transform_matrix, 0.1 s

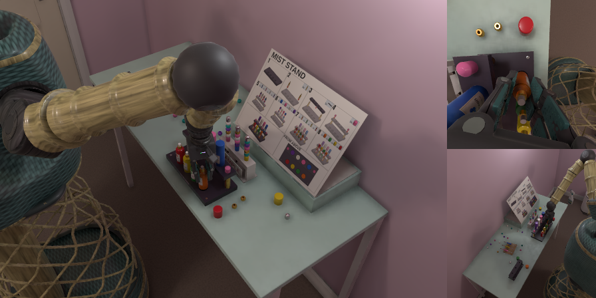R 474 -305 874, 0 0 -100, -94 33 0, 27. Base. Camera 25 -1104 1901, 39 59 -71, 83 -55 0
matrix: -0.331 -0.944 0.001 0.474 -0.944 0.331 -0.005 -0.305 0.004 -0.003 -1.000 0.874; gripper: 0.027
base: 0.000 0.000 0.000

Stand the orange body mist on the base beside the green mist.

matrix: -0.331 -0.944 0.002 0.473 -0.944 0.331 -0.005 -0.304 0.004 -0.004 -1.000 0.869; gripper: 0.000
